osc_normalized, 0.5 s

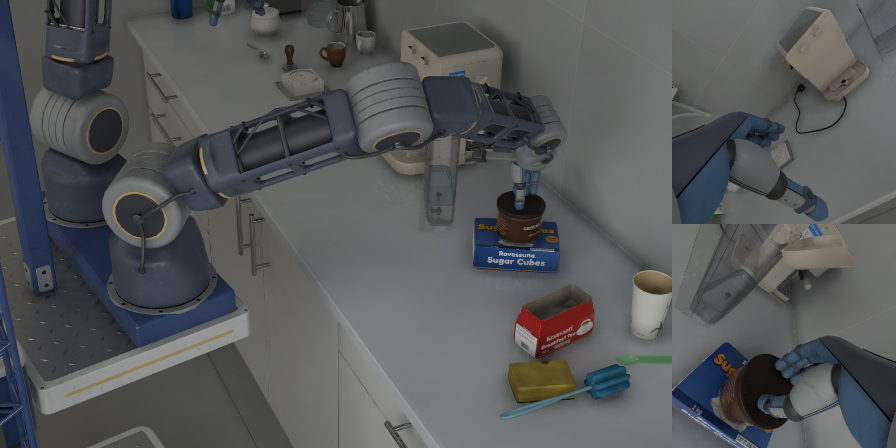R 815 -235 123, 0 0 -100, 69 72 0, 34, tips 12 19 105, 17 65 106, 3 65 106, -10 64 102. L 600 340 300, 0 0 -100, -100 0 0, 81, tips 13 10 103, 18 -89 104, 3 -89 105, -11 -90 102. Camera -298 -1358 1067, 46 70 -54, 83 -55 0

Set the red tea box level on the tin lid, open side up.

[-0.002, 0.001, 0.092, 0.000, 0.000, 0.000, 0.13, 0.008, -0.023, -0.002, 0.007, -0.015, -0.006, -0.001, -0.011, -0.002, 0.000, 0.000, 0.000, -0.003, 0.000, 0.001, 0.000, 0.000, 0.000, -1.00, 0.000, 0.000, 0.000, 0.000, 0.000, 0.000, 0.000, 0.000, 0.000, 0.000, 0.000, 0.000]
